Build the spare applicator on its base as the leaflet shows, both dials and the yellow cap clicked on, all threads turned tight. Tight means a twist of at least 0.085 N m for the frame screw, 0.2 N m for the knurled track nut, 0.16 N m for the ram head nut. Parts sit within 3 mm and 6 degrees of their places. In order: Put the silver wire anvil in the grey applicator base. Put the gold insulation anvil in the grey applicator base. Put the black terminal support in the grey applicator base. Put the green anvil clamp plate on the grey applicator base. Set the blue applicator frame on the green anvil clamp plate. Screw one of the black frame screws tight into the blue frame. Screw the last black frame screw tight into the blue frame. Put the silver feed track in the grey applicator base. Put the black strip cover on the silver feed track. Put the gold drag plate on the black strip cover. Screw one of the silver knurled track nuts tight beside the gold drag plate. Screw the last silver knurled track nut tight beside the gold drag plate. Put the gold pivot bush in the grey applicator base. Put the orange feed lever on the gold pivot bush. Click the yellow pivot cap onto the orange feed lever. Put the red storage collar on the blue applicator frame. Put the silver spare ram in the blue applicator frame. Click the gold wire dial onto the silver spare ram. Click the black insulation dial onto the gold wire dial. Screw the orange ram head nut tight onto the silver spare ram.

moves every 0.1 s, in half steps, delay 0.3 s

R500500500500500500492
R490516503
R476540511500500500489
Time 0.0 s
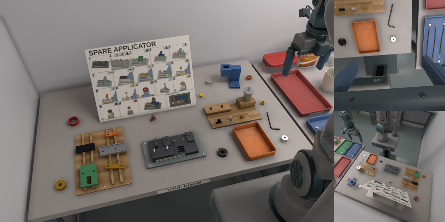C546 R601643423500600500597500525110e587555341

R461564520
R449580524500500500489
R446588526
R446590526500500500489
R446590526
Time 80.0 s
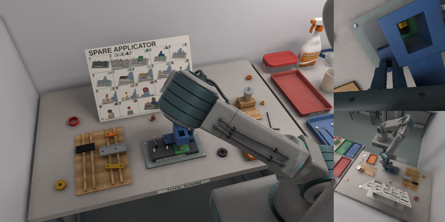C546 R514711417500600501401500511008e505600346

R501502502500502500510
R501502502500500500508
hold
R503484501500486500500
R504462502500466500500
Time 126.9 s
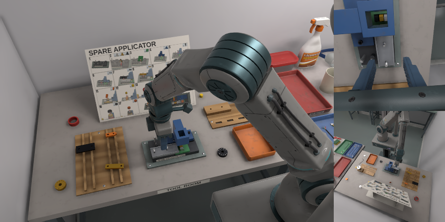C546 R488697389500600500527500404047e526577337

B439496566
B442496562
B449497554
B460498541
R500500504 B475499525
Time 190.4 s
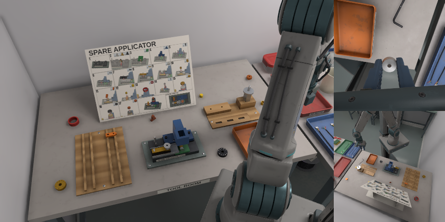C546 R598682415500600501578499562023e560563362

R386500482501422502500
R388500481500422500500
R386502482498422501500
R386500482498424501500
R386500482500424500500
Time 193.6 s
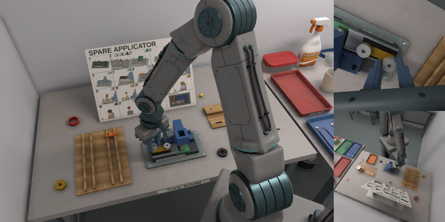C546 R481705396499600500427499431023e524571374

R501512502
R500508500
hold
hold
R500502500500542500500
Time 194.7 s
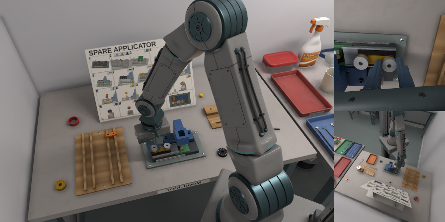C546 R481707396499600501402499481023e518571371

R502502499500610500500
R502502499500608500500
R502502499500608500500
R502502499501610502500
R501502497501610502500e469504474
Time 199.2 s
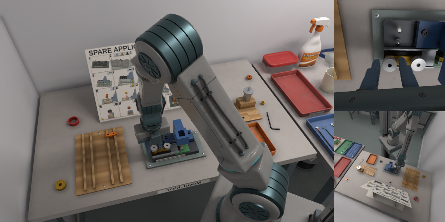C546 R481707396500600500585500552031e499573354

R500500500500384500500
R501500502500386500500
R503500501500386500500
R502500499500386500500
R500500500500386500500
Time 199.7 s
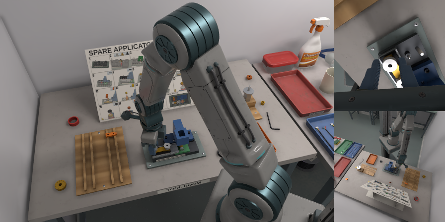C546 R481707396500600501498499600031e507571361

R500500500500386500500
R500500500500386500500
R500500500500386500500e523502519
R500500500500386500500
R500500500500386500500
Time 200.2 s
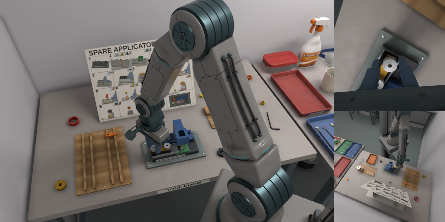C546 R481707395499600501409499541031e515571368

R501500502500386500500
R501500502500386500500
R500500500500386500500e544512542
R499500498500388500500e560522558
R500500500500402500500e568530563
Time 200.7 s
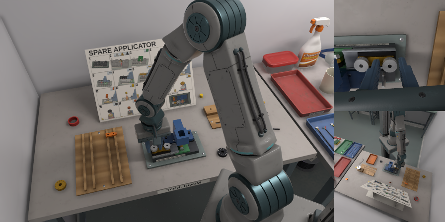C546 R481707396499600500413499451031e522572375

R501500502500418500500e564534560
R500500500498430501500e572546567
R498500501498454501500e559544556
R499500503500480500500
hold
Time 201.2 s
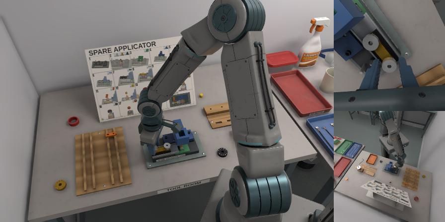C546 R481707395499600500482500402031e538580390

R498500497500500500469
hold
hold
hold
hold
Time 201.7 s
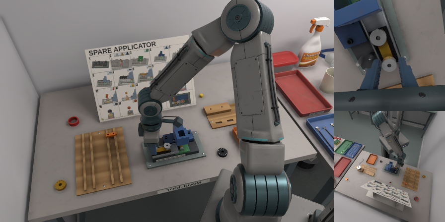C546 R481707396499600499497499400023e542583393

hold
R502500499500546500500e505504504
R502502499500592500500
R502502499500614500500
R502502499500614500500
R502502499500614500500
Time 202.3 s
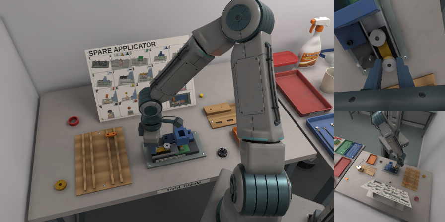C546 R481707396498600500476499403023e541583393

R502502499500616500500
R502502499500616500500
R502502499500616500500
R502502499500616500500
R501502497500616500500
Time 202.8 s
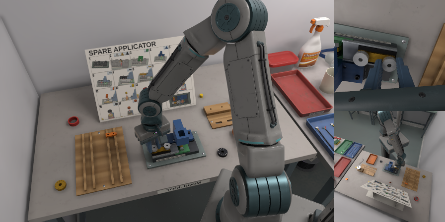C546 R481707396498600501405499470023e532576384

R501502497500614500500
R501502497500614500500
R501502497500616500500
R501502497498616501500
R499502498498616501500
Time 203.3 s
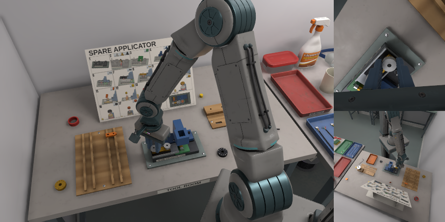C546 R481707396500600501424499565023e523573376

R499502498500614500500
R499502498500614500500
R499502498500616500500
R499502498500616500500
R499502498500616500500
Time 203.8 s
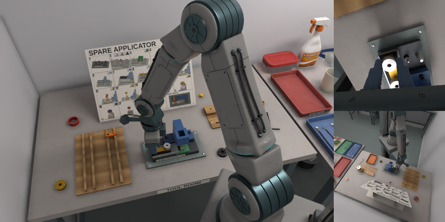C546 R481707396500600500517500599023e516571370

R500502500500614500500
R500502500500614500500
R500502500500616500500
R500502500500616500500
R500502500500614500500e479502480
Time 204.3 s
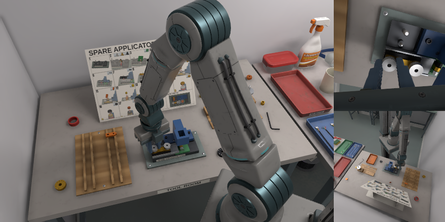C546 R481707396500600500593500537023e509571363

R500502500500614500500
R500502500500616500500
R500502500500616500500
R500502500500616500500
R500502500500614500500
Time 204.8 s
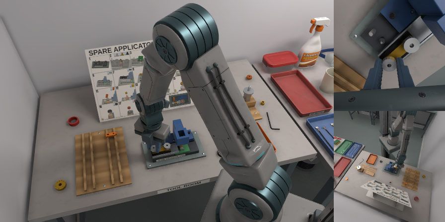C546 R481707396500600499573500431023e503572357

R502502499500614500500
R502502499502614499500
R502502499502616499500
R502502499500608500500
R502502499500570500500
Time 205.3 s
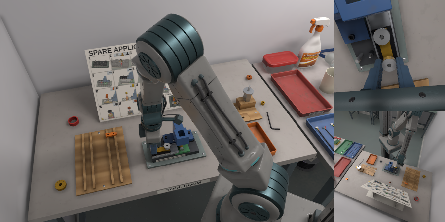C546 R481707396499600500489500401023e495574350

hold
hold
hold
R502502499500500500510
R502502499500500500508
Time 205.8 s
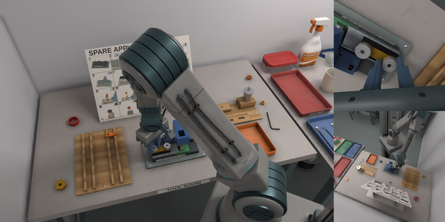C546 R481707396499600501433500425023e490576346

R500500500
hold
R500500500500474500500
R500500500500432500500
R498500501500398500500
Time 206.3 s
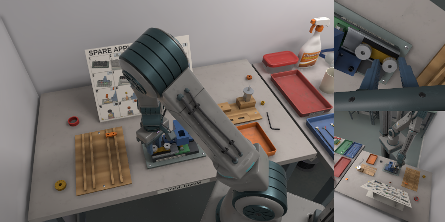C546 R482708396499600500433500426031e491576346

R498498501502386499500
R500500500500386500500
R500500500500386500500
R501500502500386500500
R500498500500386500500
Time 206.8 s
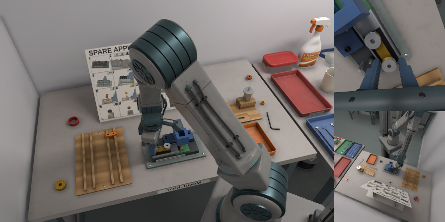C546 R481708396499600500500500400031e497574352

R499498498500388500500e532492532
R500500500500388500500
R500500500500386500500
R500500500500386500500
R500500500500386500500
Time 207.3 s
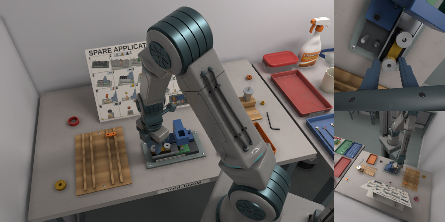C546 R481707396500600500585500448031e504572360

R500500500500386500500
R500500500499386498500
R502500499499388498500
R502500499500388500500
R502500499500386500500
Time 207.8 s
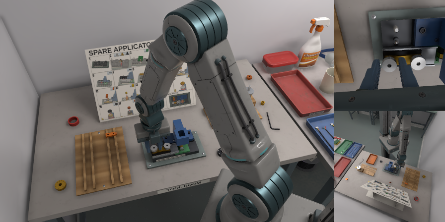C546 R481707396500600500589500546031e511571366

R500500500500386500500
R500500500500386500500
R500500500500386500500
R500500500500386500500
R500500500500388500500
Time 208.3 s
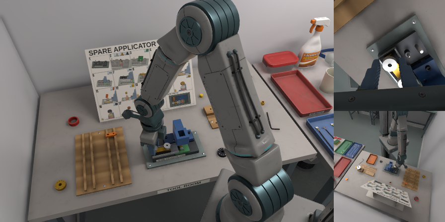C546 R481707396500600500507500600031e518572372

R500500500500388500500
R500500500500386500500
R500500500500386500500
R501500502500386500500e539516533
R500500500500386500500
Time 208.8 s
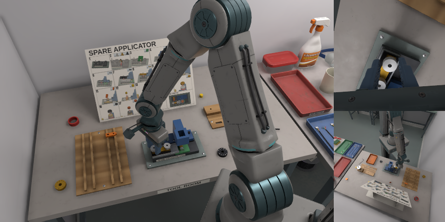C546 R481707395499600501418499558031e525574379

R500500500500386500500
R500500500500386500500
R500500500500386500500
R500500500500386500500
R500500500500386500500
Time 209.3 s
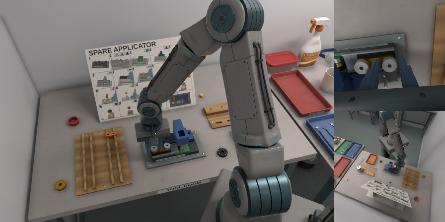C546 R481707395499600500409499460031e535578387

R500502500500388500500e540534537
R500500500500412500500
R501500502500454500500
R500500500
hold
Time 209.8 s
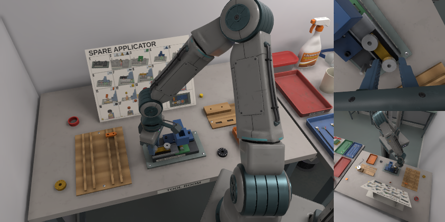C546 R481707395498600500485500401031e544585395

R500500500500500500469
hold
hold
hold
hold
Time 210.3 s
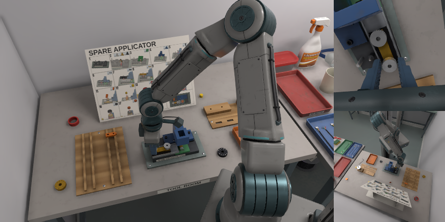C546 R481707396498600500497500400024e544586396

hold
R500500500500546500500
R500500500500592500500
R500500500500614500500
R500500500500614500500
R500500500500614500500
R500500500500616500500
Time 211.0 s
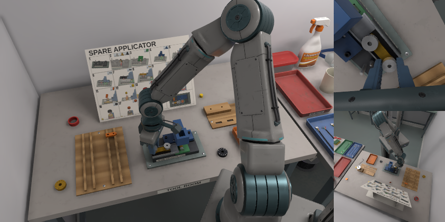C546 R481707396498600500448499414024e540582392

R500500500500616500500
R500500500500614500500
R502500499500614500500
R502500499500614500500
R502500499500614500500
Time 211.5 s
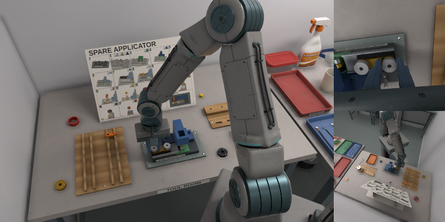C546 R481707395499600500400499500024e530576383

R502500499500614500500
R502500499500614500500
R502500499500614500500
R502500499500614500500
R502500499500614500500
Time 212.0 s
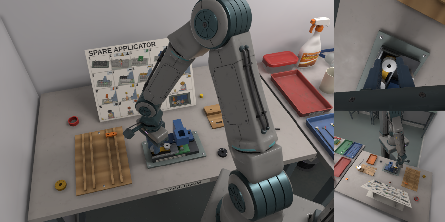C546 R481707396500600500449500586024e522573375

R502500499500614500500
R502500499500614500500
R501500497500614500500
R501500497500614500500
R501500497500614500500
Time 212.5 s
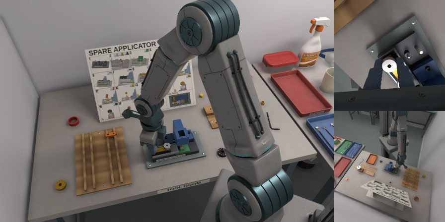C546 R481708396500600500547500588024e514572369

R501500497500614500500
R501500497500612500500
R499500498500612500500
R499500498500614500500
R499500498498614501500e478502482
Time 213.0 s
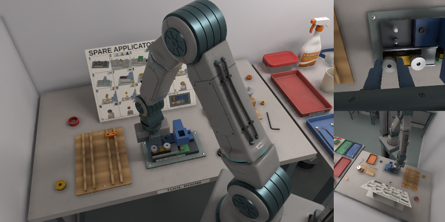C546 R481708396500600500600500506024e507572362

R499500498498614501500
R499500498500614500500
R500500500500614500500
R500500500500614500500
R500500500500614500500
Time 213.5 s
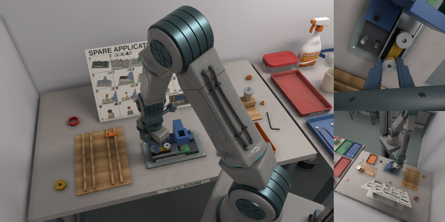C546 R481708396499600500557500418024e501573356

R500500500500614500500
R500500500500614500500
R500500500500606500500
R500500500500568500500
hold
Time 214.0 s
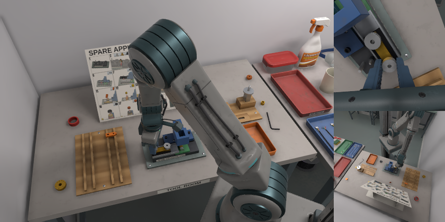C546 R482708396499600500459500409024e493575349

hold
R500500500500500500500
hold
R500500500500500500510
R500500500500500500508
R500500500500492500500
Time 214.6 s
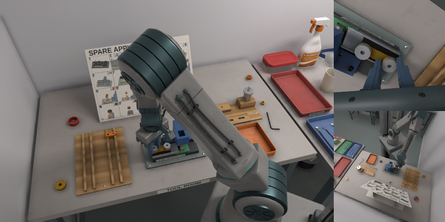C546 R482708396499600501433500425024e490576346

R500500500500454500500
R500500500500412500500
R501500502500390500500
R500498500500386500500
R500500500500386500500e538488534
